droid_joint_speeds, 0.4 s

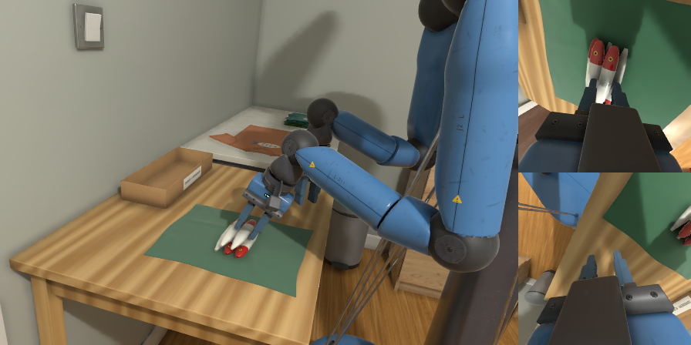R joints -34 -13 126 0 -112 -104, 302 -65 833, 2 1 -100, 67 74 2, 33. L joints -25 -17 122 -11 -84 -63, 392 119 811, 40 3 -92, -91 -6 -40, 30. Torso joints 660. Base. Camera 170 798 1220, 28 -89 -36, -94 -33 11

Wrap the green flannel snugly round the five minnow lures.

[-0.15, 0.04, -0.05, 0.00, -0.01, 0.14, 0.65, 0.11, -0.03, 0.29, 0.11, -0.28, -0.32, 0.65, 0.000, 0.000, 0.000, 0.000]
